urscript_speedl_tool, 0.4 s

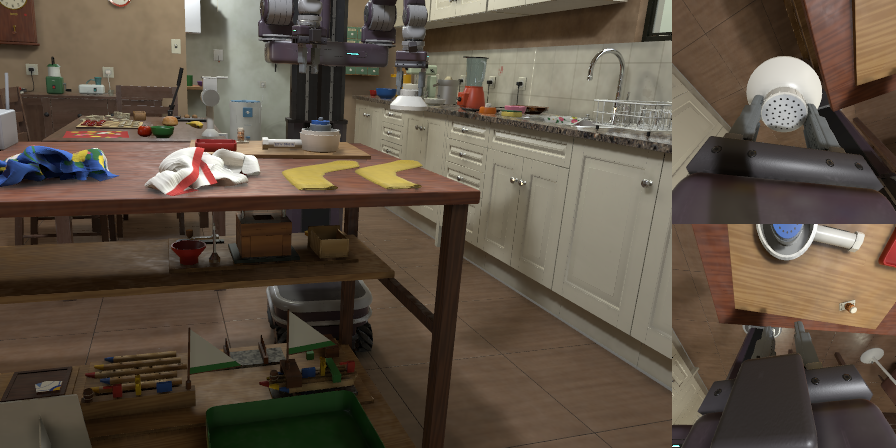R -83 -7 1764, 0 100 0, -85 0 -53, 30. L 234 49 1818, 0 100 0, -95 0 32, 57. Base. Camera 1091, 1 26 97, 100 -4 0

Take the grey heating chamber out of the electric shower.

speedl(in_tool([0.001, 0.000, 0.000, 0.00, 0.00, 0.00]), a=5) # right
rq_move(173) # right
speedl(in_tool([0.000, 0.000, 0.000, 0.00, 0.00, 0.00]), a=5) # left
rq_move(127) # left
set_base([0.022, -0.234, 0.000])
